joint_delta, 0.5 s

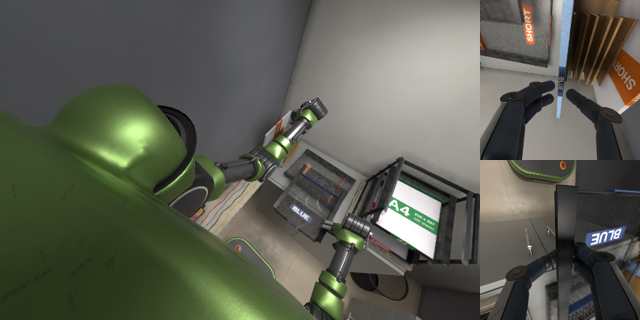R joints -7 0 97 -17 -91 -89, 484 -146 67, 6 41 -91, -13 91 40, 0, tips 0 -5 142, 12 10 145, -12 8 145. L joints -2 41 65 -36 -89 -82, 778 255 255, 37 -8 -93, -4 99 -10, 17, tips 0 18 145, 12 -16 146, -12 -16 146. Torso joints 729. Base. Camera 85 49 922, 39 38 -84, 70 -72 0

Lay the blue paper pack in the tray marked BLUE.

R499498502501499502500t500522486i500479489m500484492 L500495477499523516496t500496500i500504500m500504500 B500500500
